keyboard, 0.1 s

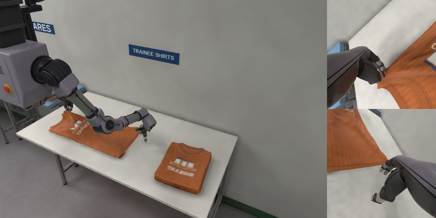R -118 1036 1272, 1 100 0, -33 0 94, 71, tips 15 4 124, 24 90 125, 5 90 125, -15 90 122, -36 86 110. L -750 1032 1586, -11 97 -21, -45 -24 -86, 0, tips 15 -43 122, 21 -58 125, 5 -57 125, -11 -53 122, -29 -53 109. Base. Camera 1900, 1 53 85, 100 -2 0

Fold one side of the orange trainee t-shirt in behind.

R> a6 r3 w10 e2
